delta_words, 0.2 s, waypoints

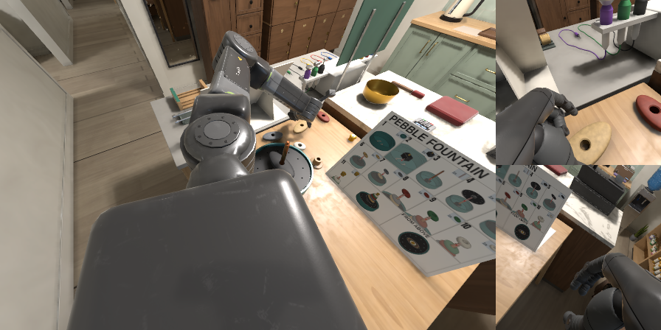R 425 301 -265, -8 99 12, 82 0 57, 30, tips 15 24 124, 24 69 125, 6 70 125, -10 40 66, -22 40 60. L 269 545 628, 43 88 20, 41 0 -91, 53, tips 15 0 124, 15 -93 125, 6 -44 74, -10 -41 66, -22 -40 59. Base. Head 75 56. Camera 604, 0 83 55, 100 0 0

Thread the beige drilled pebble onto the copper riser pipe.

R right 0t500499500i500500500r500500500l500500500 L down 16 tipaway 0t500500500m500500499r500500500l500500499 B500500500
